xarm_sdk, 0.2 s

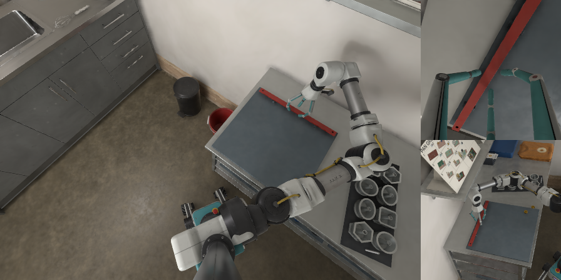R 405 -660 47, 0 0 -100, -49 87 1, 55, tips 0 -34 199, 29 17 200, -29 17 200. Base. Camera 115 -34 913, 33 -13 -93, -38 -92 -1
arm.set_servo_cartesian([405.1, -660.0, 47.2, 179.7, -0.1, -150.6])
arm.set_gripper_position(267)
arm.move_thumb(0.0, -34.1, 199.4)
arm.move_index(29.4, 17.0, 199.7)
arm.move_middle(-29.1, 16.9, 199.7)
base.move(0.0, 0.0, 0.0)

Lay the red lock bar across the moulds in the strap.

arm.set_servo_cartesian([403.8, -660.7, 31.4, 179.8, 0.1, -150.7])
arm.move_thumb(0.0, -34.1, 199.3)
arm.move_index(29.0, 17.3, 199.7)
arm.move_middle(-29.2, 17.3, 199.6)
base.move(0.0, -0.2, 0.0)
